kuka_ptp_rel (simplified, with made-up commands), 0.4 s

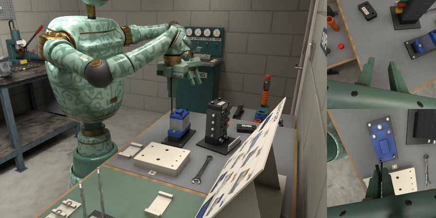R joints 83 21 -62 87 133 -145 -150, 517 -113 200, 0 0 -100, 100 -5 0, 4. L joints 106 55 -106 119 -127 59 24, 516 173 176, 48 -32 -82, -54 -84 0, 30. Torso joints 351. Base. Camera 908 -1000 506, -41 84 -35, 90 43 0

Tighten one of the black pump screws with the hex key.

R: PTP_REL {A1 -0.92, A2 -0.63, A3 0.34, A4 -0.06, A5 -1.02, A6 0.03, A7 -0.97}
R: GRIP(0.0)
